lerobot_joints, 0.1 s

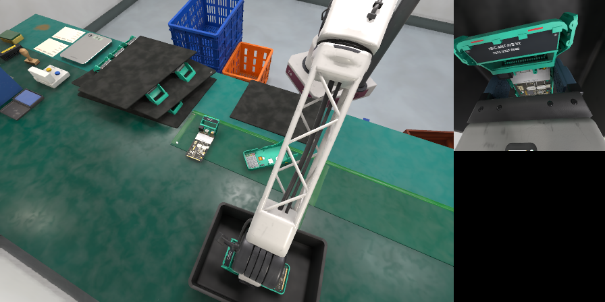R joints -46 39 18 73 0 50 87, 734 746 29, 0 0 -100, -66 -76 0, 76. Camera 810 777 740, -16 -49 -86, -94 33 -1
{"j1.pos": -46.3, "j2.pos": 38.5, "j3.pos": 18.4, "j4.pos": 72.6, "j5.pos": -0.2, "j6.pos": 50.3, "j7.pos": 87.3, "grip.pos": 81}

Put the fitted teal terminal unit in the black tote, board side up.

{"j1.pos": -46.3, "j2.pos": 39.0, "j3.pos": 18.8, "j4.pos": 72.6, "j5.pos": -0.2, "j6.pos": 49.6, "j7.pos": 87.3, "grip.pos": 94}
